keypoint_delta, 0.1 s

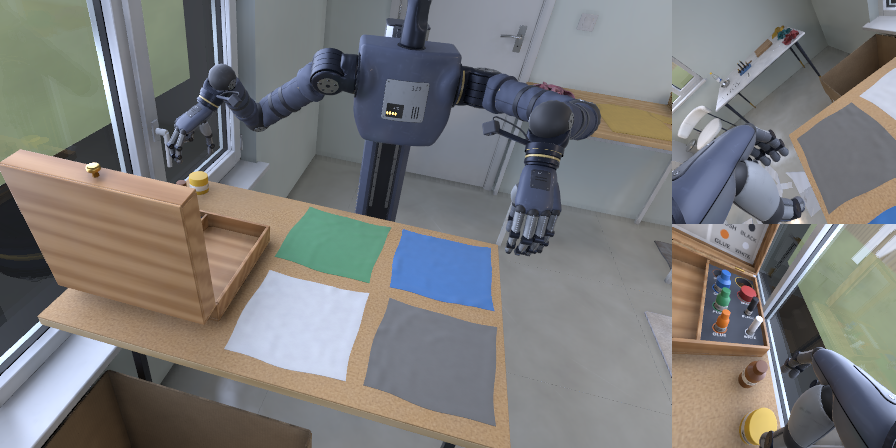R -338 612 1142, 0 100 -1, -78 0 -63, 80, tips 14 -1 124, 24 94 125, 7 94 125, -10 40 66, -21 39 60. L 380 486 686, 0 100 0, 25 0 97, 56, tips 15 -12 124, 21 -82 126, 4 -82 125, -12 -83 122, -28 -85 109. Base. Camera 1569, 5 58 81, 100 -9 0

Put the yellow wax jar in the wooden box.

R498509522499500495499501509t500500500i500500500m500500500r500500500l499500500 L500500500502500504499500495t500501500i500500500m500500500r500500500l500499500 B500500500
